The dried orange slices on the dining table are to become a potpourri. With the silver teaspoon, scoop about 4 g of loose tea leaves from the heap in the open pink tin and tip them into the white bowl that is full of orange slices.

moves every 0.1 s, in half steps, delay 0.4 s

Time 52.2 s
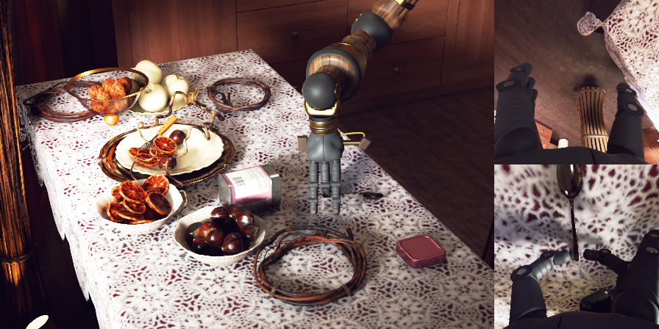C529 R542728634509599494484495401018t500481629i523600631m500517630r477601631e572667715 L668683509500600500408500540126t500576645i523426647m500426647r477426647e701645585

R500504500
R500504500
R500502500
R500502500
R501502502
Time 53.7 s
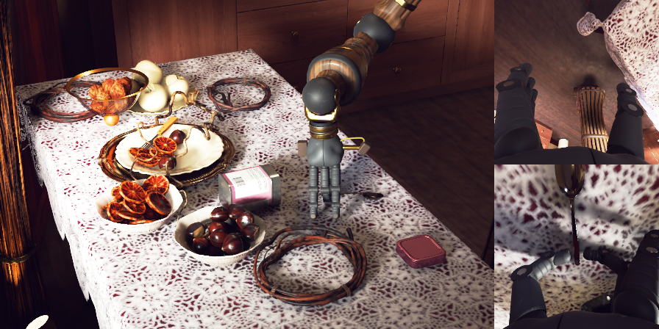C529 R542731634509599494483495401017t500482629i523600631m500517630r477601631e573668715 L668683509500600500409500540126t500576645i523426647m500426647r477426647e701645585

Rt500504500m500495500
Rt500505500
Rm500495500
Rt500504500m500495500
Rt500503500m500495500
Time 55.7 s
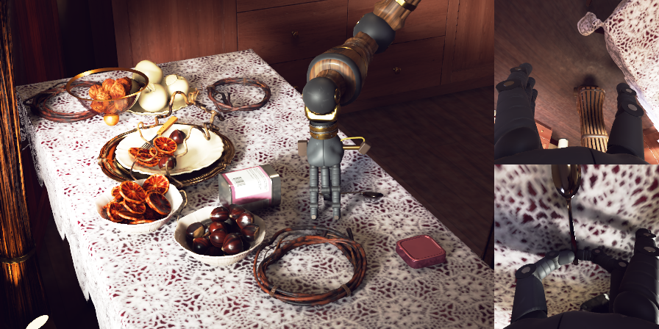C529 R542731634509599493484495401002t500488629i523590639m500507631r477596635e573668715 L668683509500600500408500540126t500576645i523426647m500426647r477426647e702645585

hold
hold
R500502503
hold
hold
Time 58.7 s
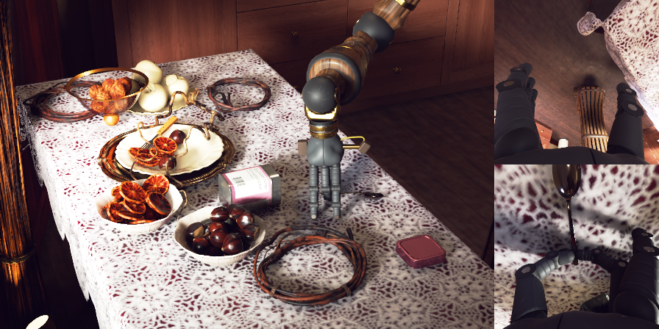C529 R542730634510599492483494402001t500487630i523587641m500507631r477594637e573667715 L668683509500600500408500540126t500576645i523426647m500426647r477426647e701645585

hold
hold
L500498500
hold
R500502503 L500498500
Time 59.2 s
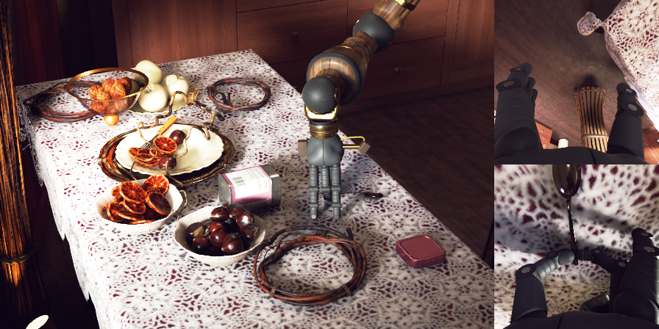C529 R542730634510599492483494402001t500487630i523586641m500507631r477594637e573667715 L668683509500600500408500540126t500576645i523426647m500426647r477426647e701645585

R500502500 L502500499
hold
hold
hold
hold
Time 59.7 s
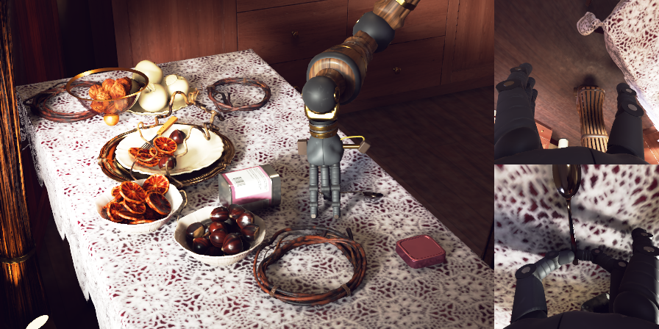C529 R542730634509599493483494402001t500487630i523586641m500507631r477594637e573668716 L668683509500600500408500540126t500576645i523426647m500426647r477426647e701645585

hold
hold
hold
R500504503
hold
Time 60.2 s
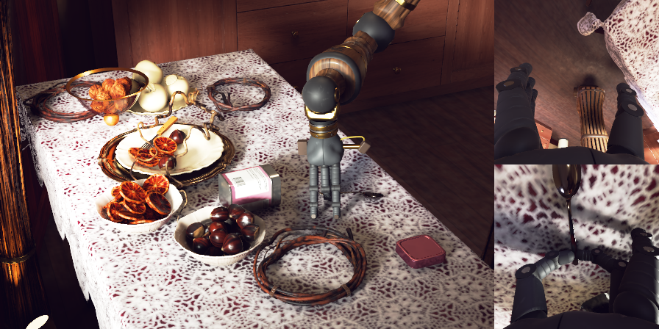C529 R542730634509599492483494402001t500487630i523586641m500507631r477593637e573668715 L668683509500600500408500540126t500576645i523426647m500426647r477426647e701645585

hold
hold
hold
hold
hold
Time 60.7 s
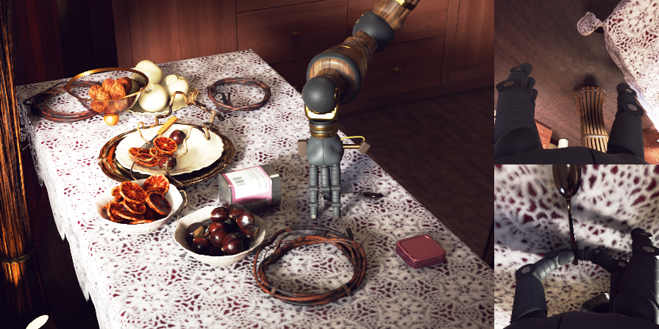C529 R542730634509599492483494402001t500487630i523586641m500507631r477593637e573667715 L668683509500600500408500540126t500576645i523426647m500426647r477426647e701645585

L500500500
hold
L501498502
hold
hold
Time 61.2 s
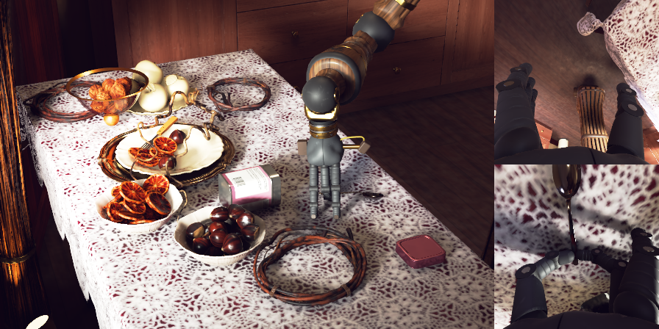C529 R542730634509599492483494402001t500487630i523586641m500507631r477593637e573667715 L668683509500600500408500540126t500576645i523426647m500426647r477426647e701645585

L496500498
hold
hold
hold
hold
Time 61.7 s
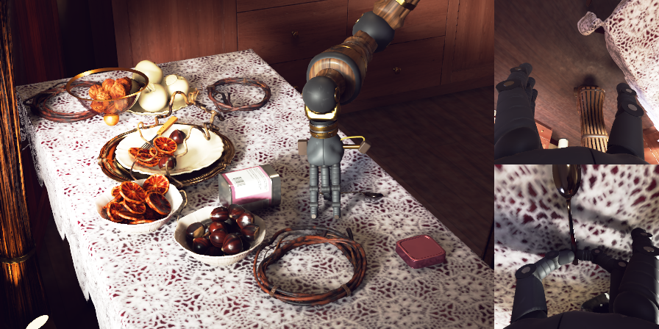C529 R542730634509599492483494402001t500487630i523586641m500507631r477594637e573667715 L668683509500600500408500540126t500576645i523426647m500426647r477426647e702645585

hold
hold
hold
hold
hold
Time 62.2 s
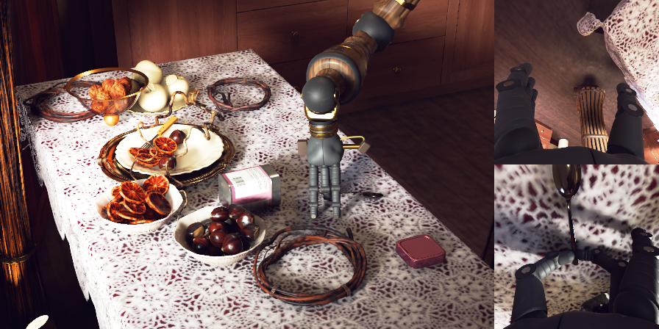C529 R542730634510599492483494402001t500487630i523586641m500507631r477594637e573667715 L668683509500600500409500540126t500576645i523426647m500426647r477426647e701645585

hold
hold
hold
hold
hold
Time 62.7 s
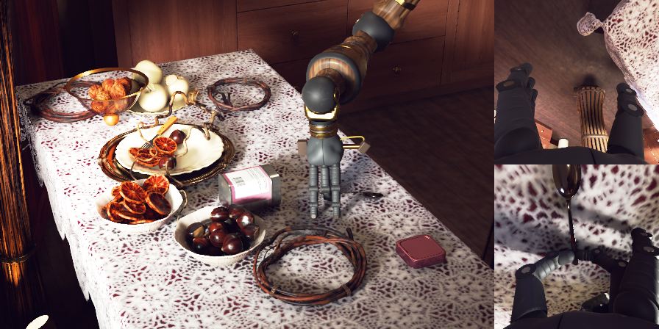C529 R542730634510599492483494402001t500487630i523586641m500507631r477594637e573667715 L668683509500600500409500540126t500576645i523426647m500426647r477426647e701645585

R501500502
R501498502
R500492503
R498486501 L500500500
R500478497t500504497i500498501 L500500500
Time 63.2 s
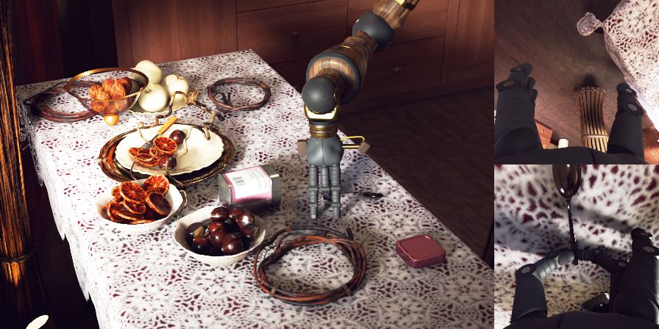C529 R542730634510599492483494402001t500487630i523586641m500507631r477593637e573667716 L668683509500600500409500540126t500576645i523426647m500426647r477426647e701645585

R502474496500502500500
R502474499502510499500
R501476504504518499500
R501482507504530499500 L500500500
R502490512504542499500
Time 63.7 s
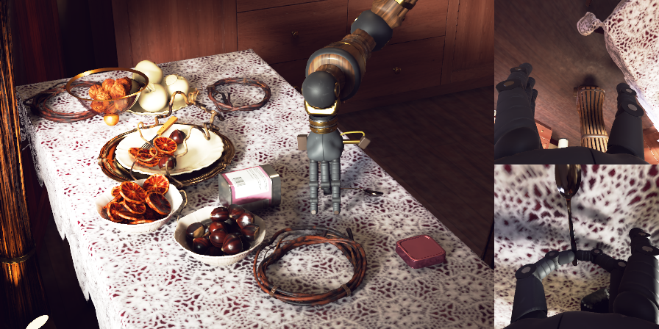C529 R542727634509599493483495402001t500487630i523584643m500506630r477591638e572667716 L668683509500600500408500540126t500576645i523426647m500426647r477426647e701645585

R502494512506550501500
R503496510507554499500
R503498510507554499500
R502498509507554502500
R502496509507554502500
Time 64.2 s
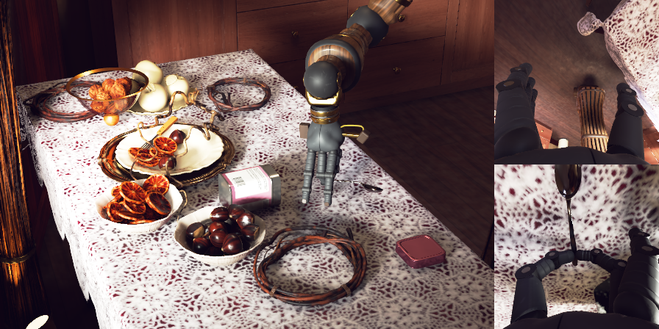C529 R542722636508600495452499412001t500487630i523583643m500506630r477591638e569664718 L668683509500600500408500540126t500576645i523426647m500426647r477426647e701645585

R502496509504554502500
R503498510504554502500
R503498510504554502500
R503496507504554502500
R503496507504554502500
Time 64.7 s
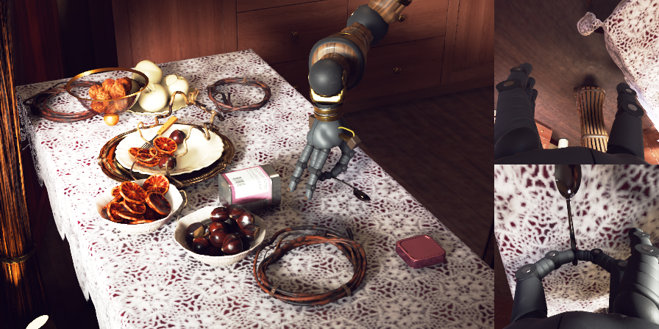C529 R542721638505600497418503443001t500487630i523583643m500506630r477591638e570664719 L668683509500600500408500540126t500576645i523426647m500426647r477426647e701645585

R503498510504554502500
R503496510503554503500
R503496510503556503500
R503496510503556503500
R502496509503554503500
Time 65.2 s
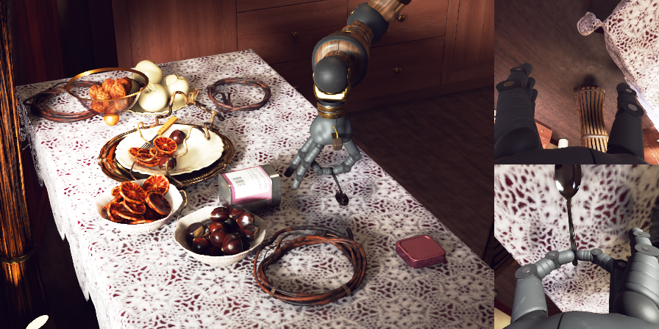C529 R543721640502600499400502492001t500487630i523583643m500506630r477591638e570664721 L668683509500600500408500540126t500576645i523426647m500426647r477426647e701645585

R503496507503554503500
R503496507501554504500
R503496510501554504500 L501498502
R503496510501554504500
R502496509499554506500 L498498501
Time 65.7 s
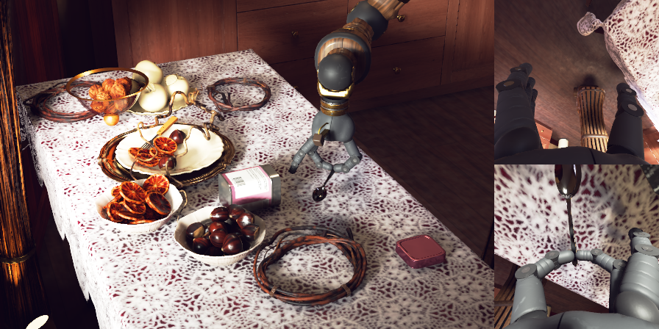C529 R544720643499600502410499543001t500487630i523583643m500506630r477591638e570663724 L668683509500600500408500540126t500576645i523426647m500426647r477426647e701645585

R502498509499550506500 L497500500
R501498507501542504500
R501496504500530503500
R503496503498520501500
R501498502500510500500
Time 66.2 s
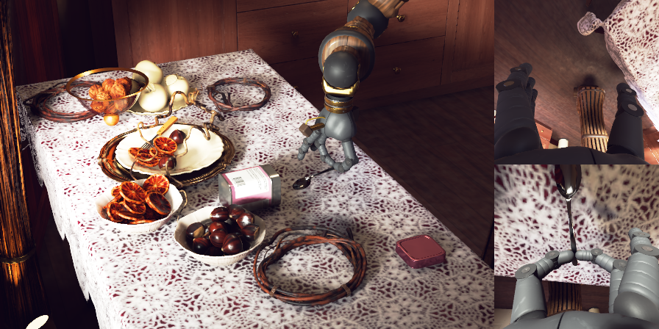C529 R545719645496600503443495582001t500487630i523583643m500506630r477591638e570663725 L668683509500600500408500540126t500576645i523426647m500426647r477426647e701645585

hold
hold
hold
hold
R503498500
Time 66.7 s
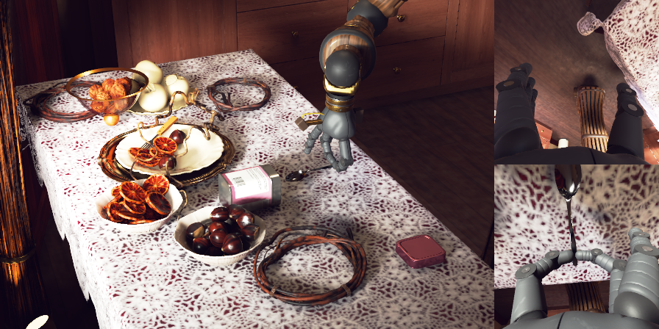C529 R545719646495600504461494592001t500487630i523583643m500506630r477591638e570663726 L668683509500600500408500540126t500576645i523426647m500426647r477426647e701645585

R506498501
hold
hold
R500500500
hold
R497500500
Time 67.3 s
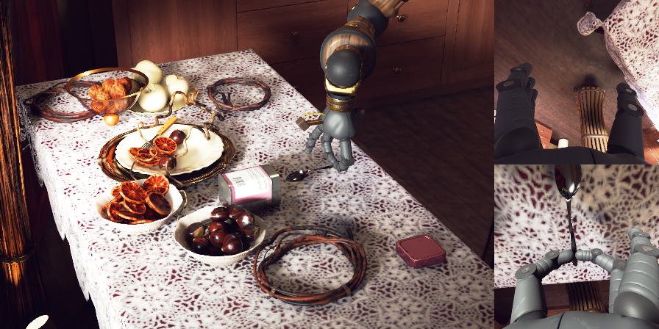C529 R545719646495600504461494592001t500487630i523583643m500506630r477591638e571663726 L668683509500600500408500540126t500576645i523426647m500426647r477426647e701645585

R493500498497502497500
R489500496494502492500
R482502494490502485500
R477504493489502480500
R471504493486502480500
R467504491488502482500
R463506486493500485500
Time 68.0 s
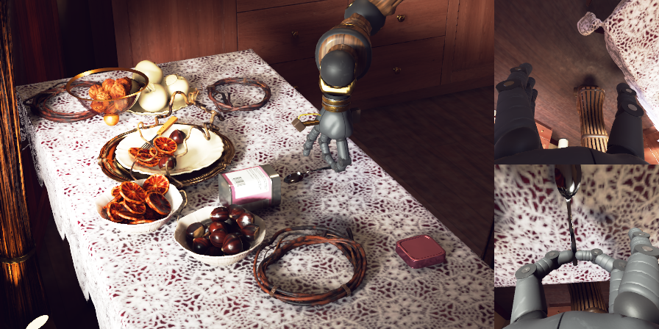C529 R543719645501600500462500593001t500487630i523583643m500506630r477591638e567660727 L668683509500600500408500540126t500576645i523426647m500426647r477426647e701645585

R458508483498500491500
R452510482506498498500
R451512481509496505500
R451510478510496510500
R455508480507498512500
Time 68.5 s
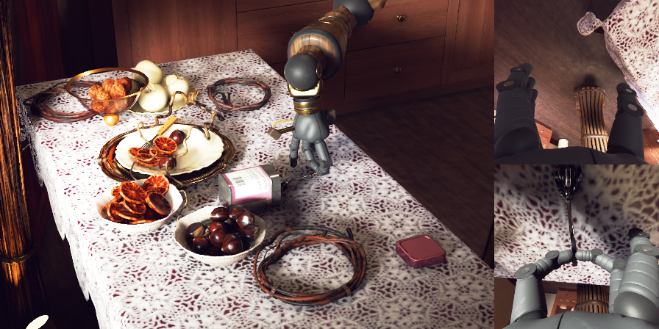C529 R535721642516598493464513592001t500487630i523583643m500506630r477591639e562655725 L668683509500600500408500540126t500576645i523426647m500426647r477426647e701645585

R461508483504498512500
R466506486500498513500
R471502490496500511500 L501498502
R479498494492502512500
R489494493487502513500
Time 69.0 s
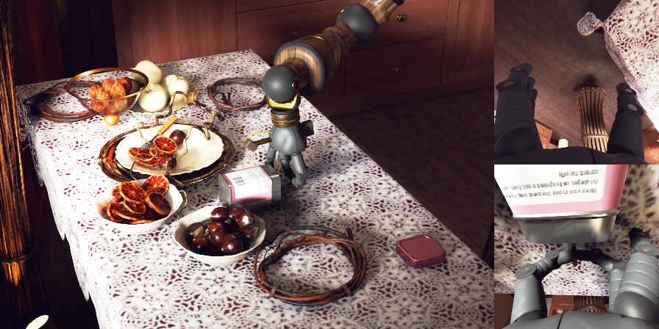C529 R522724636511599500461505592001t500487630i523583643m500506630r477591639e562660709 L668683509500600500408500540126t500576645i523426647m500426647r477426647e701645585

R500490497484500515500
R510488502481500515500
R520488509482500512500
R530488515485500507500
R541492519487500503500
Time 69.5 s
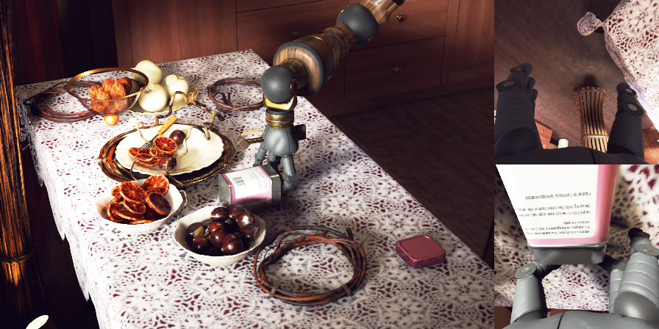C529 R515724634500600493461506592001t500487630i523583643m500506630r477591639e562660709 L668683509500600500408500540126t500576645i523426647m500426647r477426647e701645585

R550494524490500500500 L498500501
R558494528493500498500
R561496528493500495500
R563496527495500494500
R560496526496500495500
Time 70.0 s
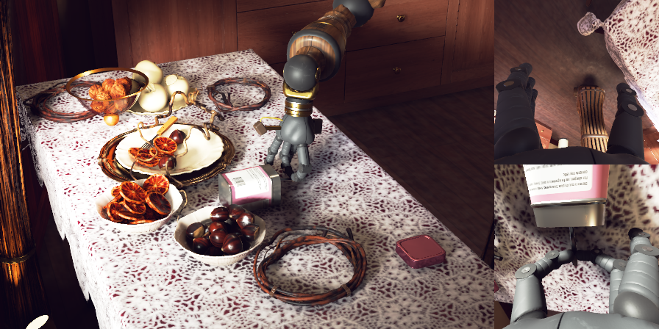C529 R523721637491597479460516590001t500487630i523583643m500506630r477591639e562655726 L668683509500600500408500540126t500576645i523426647m500426647r477426647e701645585

R550496521496500495500
R535496515
R520498509
R509500505499500498500
hold
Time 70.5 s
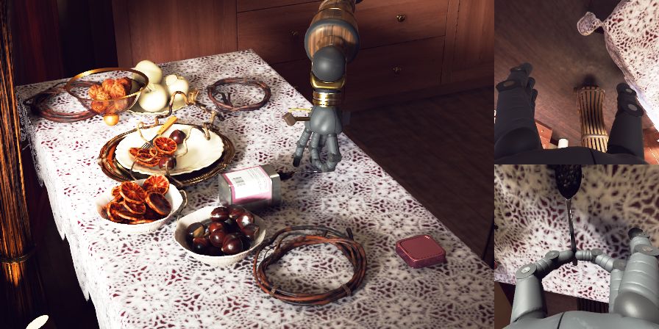C529 R540720644494597474461521590001t500487630i523583643m500506630r477591639e560646740 L668683509500600500408500540126t500576645i523426647m500426647r477426647e701645585

hold
L501498502
hold
L500498500
R496500501 L497500497
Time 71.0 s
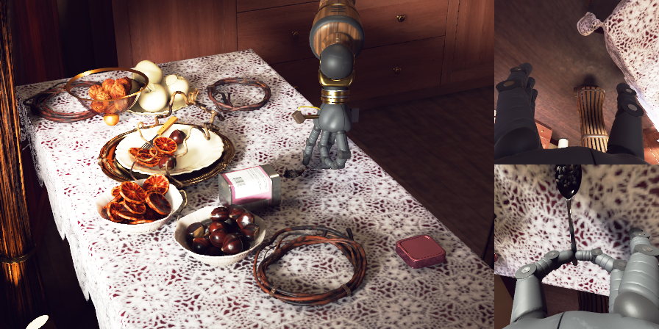C529 R544720645496596473461523589001t500487630i523583643m500506630r477591639e559642743 L668683509500600500408500540126t500576645i523426647m500426647r477426647e702645585

R496500501
hold
hold
R501498502
hold
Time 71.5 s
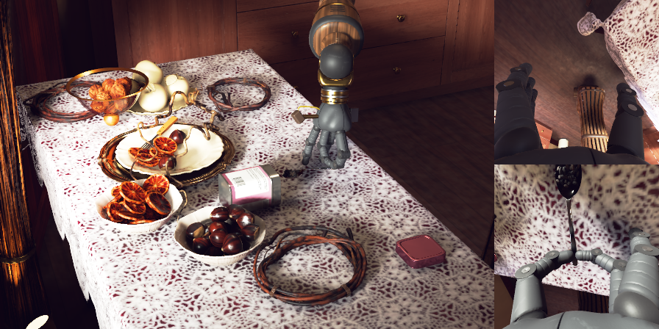C529 R543720646496596473461523589001t500487630i523583643m500506630r477591639e559641743 L668683509500600500408500540126t500576645i523426647m500426647r477426647e701645585

R500494500
R500488500501500502500
R500480500503500503500
R499474498504500505500
R493466498505500503500
